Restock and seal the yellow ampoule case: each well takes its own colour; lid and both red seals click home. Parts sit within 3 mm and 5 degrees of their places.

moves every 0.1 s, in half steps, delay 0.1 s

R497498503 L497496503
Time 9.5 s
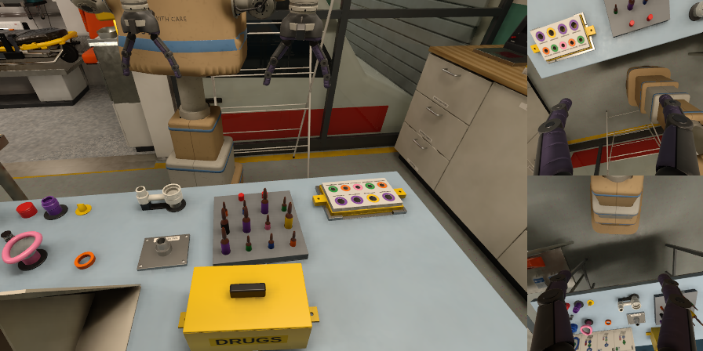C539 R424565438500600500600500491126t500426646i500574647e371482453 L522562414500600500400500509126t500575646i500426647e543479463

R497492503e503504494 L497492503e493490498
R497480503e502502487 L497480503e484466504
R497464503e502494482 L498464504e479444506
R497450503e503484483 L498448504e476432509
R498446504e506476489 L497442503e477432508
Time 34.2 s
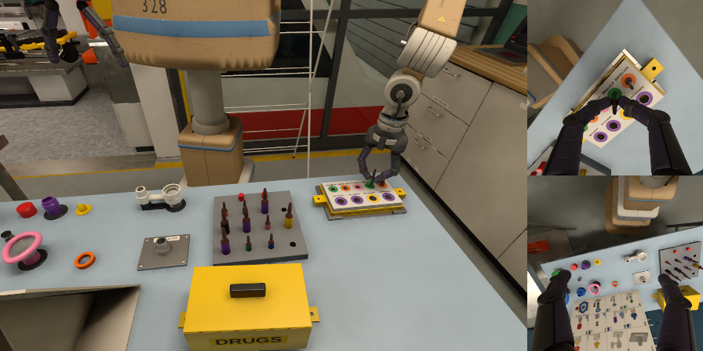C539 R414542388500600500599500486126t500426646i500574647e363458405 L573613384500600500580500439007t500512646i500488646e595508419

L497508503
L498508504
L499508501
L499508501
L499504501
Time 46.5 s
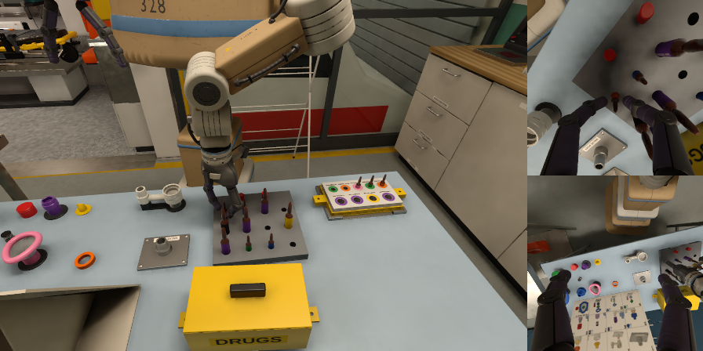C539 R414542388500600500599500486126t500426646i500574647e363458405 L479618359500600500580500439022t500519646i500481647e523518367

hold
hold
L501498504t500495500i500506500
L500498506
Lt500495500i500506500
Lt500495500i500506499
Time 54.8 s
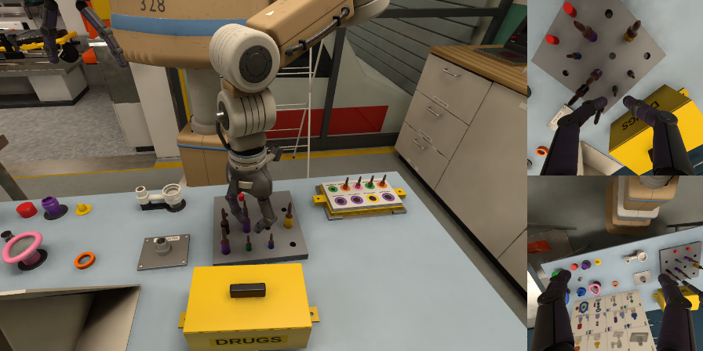C539 R413542388500600500599500486126t500426646i500574647e363458405 L494609336500600501580501440022t500520646i500481647e530512366

L500566500
L503534503
L504512504
hold
hold
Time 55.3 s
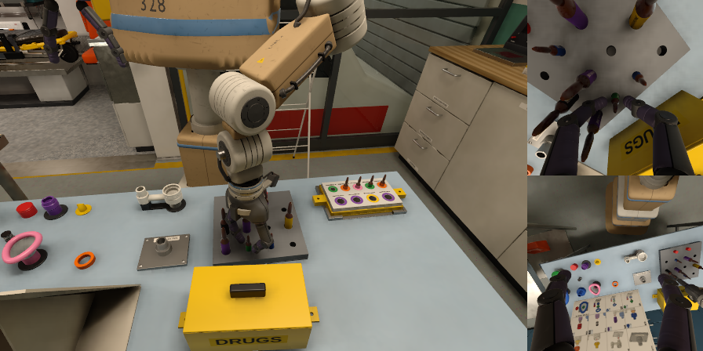C539 R414542388500600500599500486126t500426646i500574647e363458405 L494618335500600500580500439022t500520646i500481647e527518367

hold
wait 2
L504498504
hold
L501496504
hold
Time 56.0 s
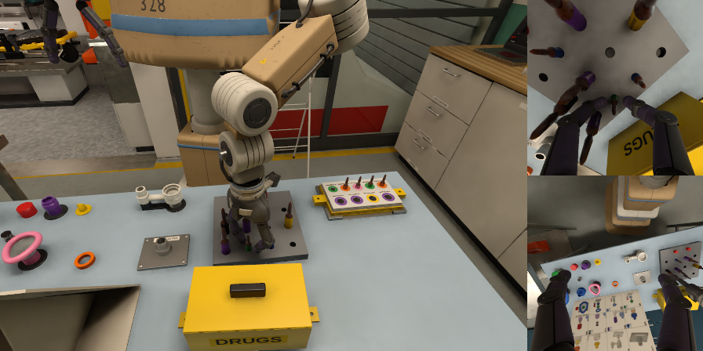C539 R414542388500600500599500486126t500426646i500574647e363458404 L495618335500600500580500440022t500520646i500481647e528518367

L500496503
Lt500496500i500505500
L497498503
Lt500496500i500505500
Lt500496500i500505500
Lt500496500i500505500
Lt500496500i500506500
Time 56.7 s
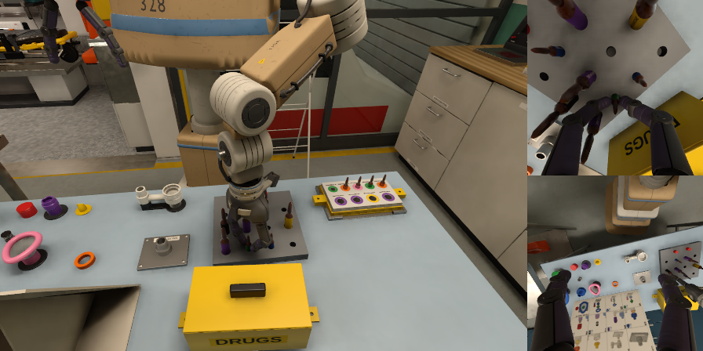C539 R414542388500600500599500486126t500426646i500574647e363458404 L494618335500600500580500440009t500513646i500488648e527518367

Lt500498499i500504498
Lt500495497i500510495
L500484503t500490495i500515492
L500458503i500515493
L503430506t500490496
L510406510e529436492
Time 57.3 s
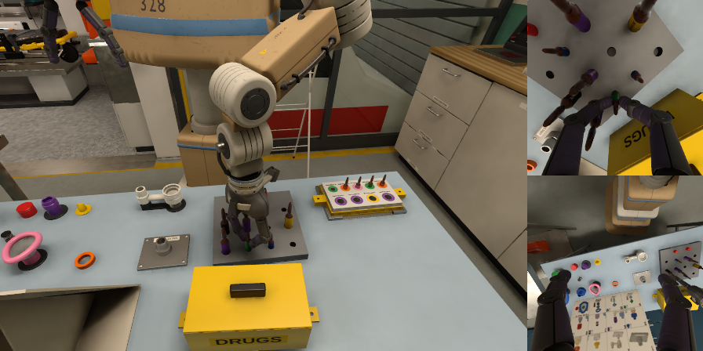C539 R414542388500600500599500486126t500426646i500574647e363458404 L495611335500600500580500440007t500513645i500490646e530514366

L525400523
L544406541e568432508
Re501502499 L565428557e582444516
L580458570e593464528
L586486576e594490535
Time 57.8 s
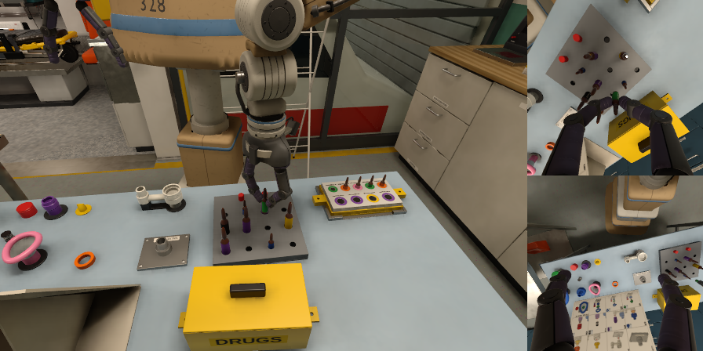C539 R414542388500600500599500486126t500426646i500574647e363458405 L505592344500600499580500440007t500513645i500489646e544500368

L588508579e591504541
L587520575
L586530576t500493497i500510496
L581530574t500496499i500505498
L581532574
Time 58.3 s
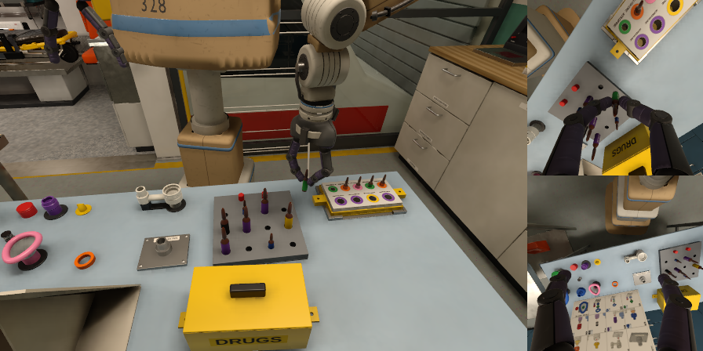C539 R414542388500600500599500486126t500426646i500574647e363458405 L529597365499600500580500440007t500513645i500489646e573502383

L580536573i500506498
L579540572
L565542560
L540540536
L521532519
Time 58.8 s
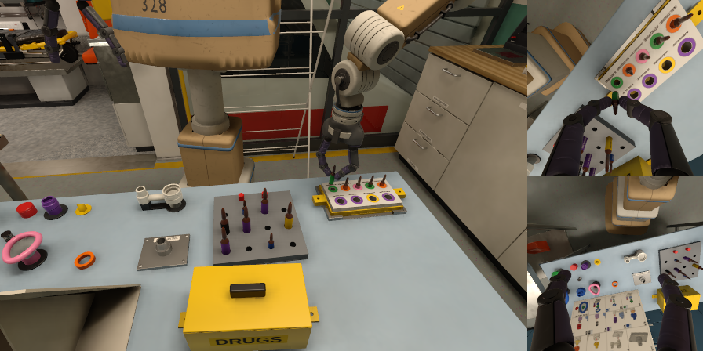C539 R414542388500600500599500486126t500426646i500574647e363458405 L546607380499600500580500440008t500513646i500488647e586507398

hold
hold
L497496503
hold
hold
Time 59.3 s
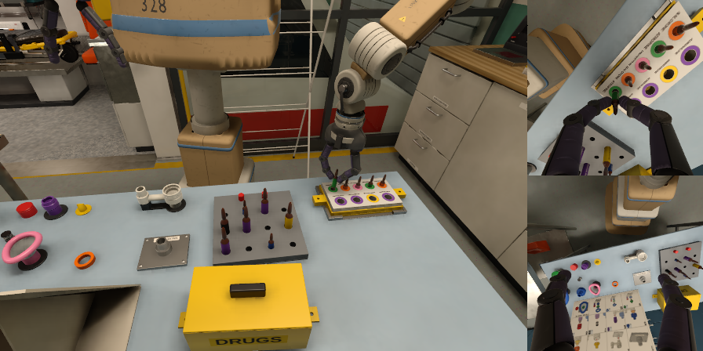C539 R414542388500600500599500486126t500426646i500574647e363458405 L548610381500600500580500440008t500513646i500488647e587509401

hold
L496496501
hold
hold
L497498503
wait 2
L499498501
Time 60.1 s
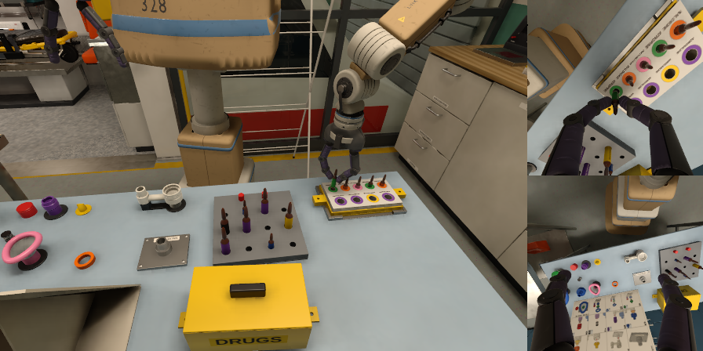C539 R414542388500600500599500486126t500426646i500574647e363458405 L547610381500600500580500440008t500513646i500488647e587509400

L500500500
L500504503
L500506503
L499508501
L499508501
L497506503
